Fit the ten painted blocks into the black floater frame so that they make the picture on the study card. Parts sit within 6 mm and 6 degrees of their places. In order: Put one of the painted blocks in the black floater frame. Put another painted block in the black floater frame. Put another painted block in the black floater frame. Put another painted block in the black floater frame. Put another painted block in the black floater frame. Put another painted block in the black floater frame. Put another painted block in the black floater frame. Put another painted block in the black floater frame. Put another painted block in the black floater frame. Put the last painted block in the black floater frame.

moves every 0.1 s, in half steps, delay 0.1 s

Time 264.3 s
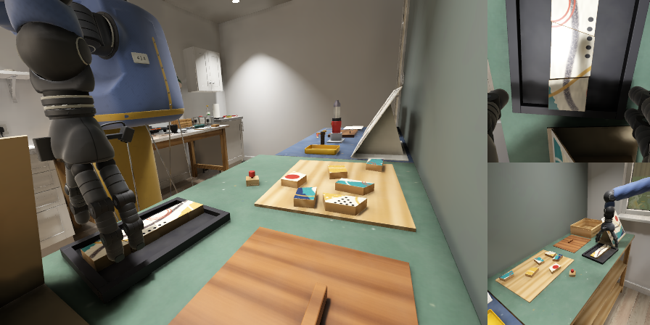C514 R438541331500600500581500441143t500416677i515581679m485582679e336423321

R562458557482500487500t500508499i500489499m500489499e538486494
R580464573478500480500t500507500i500489500m500489500e558482494
R592472581478500477500t500506500i500488500m500488500
R596478583488500481500t500506500i500487500m500487500
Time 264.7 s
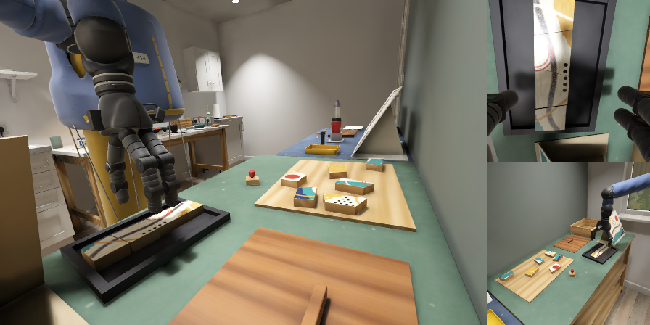C514 R453534344511598486580483442120t500426677i515568678m485569678e345420320

R600482584497500489500t500507500i500488500m500488500
R599490583503500494500t500508500i500488500m500488500e616484503
R600490581506500494500t500509500i500488500m500488500e617484510
R599494583506498494500t500509499i500488495m500488496e614492515
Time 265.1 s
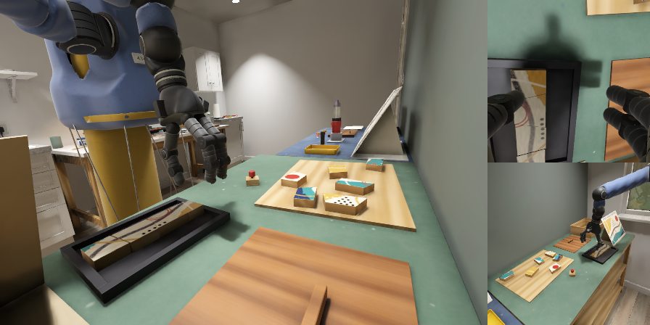C514 R476531361519597484578475442097t500435677i515554678m485554678e370416320

R599496583504498493500t500509500i500488490m500488491e614500521
R601500583504500493500t500510500i500487483m500487484e613504525
R600502581506500494500t500510500i500495492m500495492e610504531
R599508583t500511494i500496492m500496492e608506535
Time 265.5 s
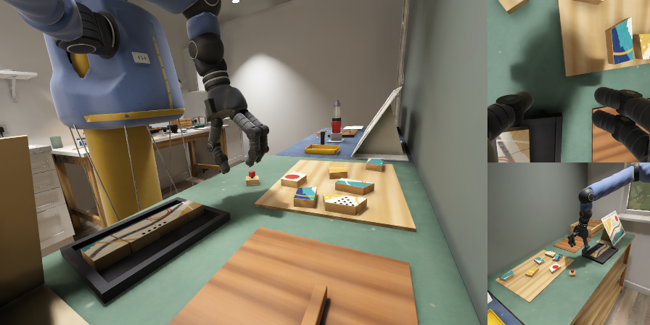C514 R498531379522597487577475442068t500446677i515537665m485537666e397414324

R599510580506498500500t500512489m500498496e608514541
R596514577511500512500t500512485e616510552
R593520571515500524500t500509493i500498499m500498498
R581528561514500529500t500499500i500500499m500500499
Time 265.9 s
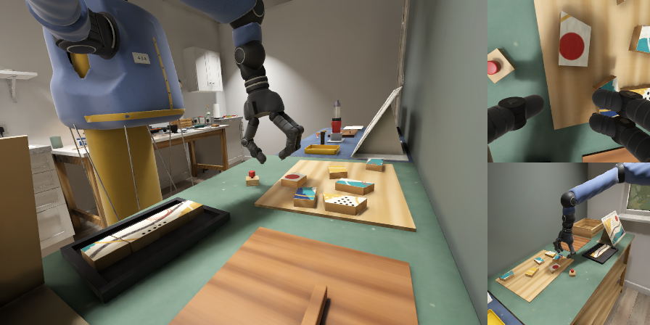C514 R520535396516599493579483441050t500462664i515535660m485535661e424415335

R567530552511500523500t500500498
R543528536505500514500t500501498i500499500m500500499
R522524520t500503499i500498500m500497499
R507514510500500500500t500501498i500500501m500501500e517508512
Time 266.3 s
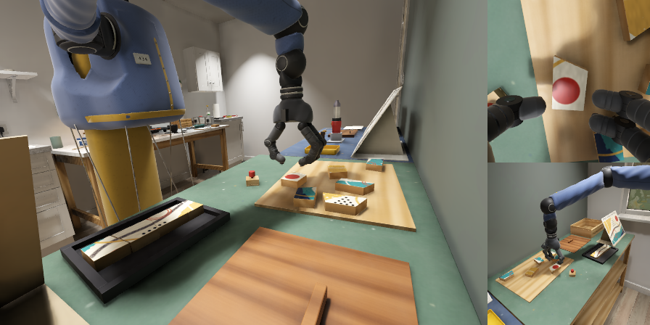C514 R532542405500600500580500440048t500463662i515534660m485534660e446420348

Rt500500497i500501500m500501500
hold
Rt500500498i500501500
hold
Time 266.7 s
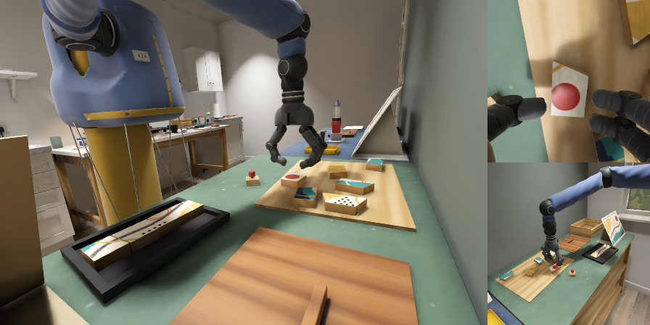C514 R533543406500600500580500440048t500464659i515534660m485535660e448420350

R500508503
R500524506
R500530506
R500528503
